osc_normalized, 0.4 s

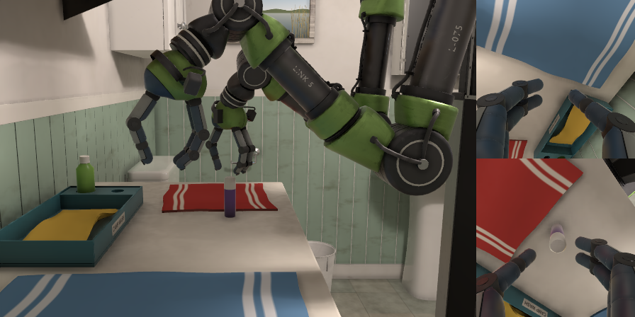R 444 -124 123, 0 0 -100, -77 64 0, 51, tips 0 -34 145, 12 33 147, -12 33 147. L 530 248 208, 17 0 -99, 92 35 16, 33, tips 0 26 146, 12 -24 147, -12 -24 147. Base. Camera 416 910 318, 1 -99 -17, -100 -1 0

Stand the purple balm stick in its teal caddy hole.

[-0.001, 0.007, -0.227, 0.000, 0.000, 0.000, 0.39, 0.000, 0.043, -0.003, 0.000, -0.030, -0.001, 0.000, -0.034, 0.001, 0.000, 0.000, 0.000, 0.000, 0.000, 0.000, 0.48, 0.000, 0.000, 0.000, 0.000, 0.000, 0.000, 0.000, 0.000, 0.000, 0.000, 0.000, 0.000]
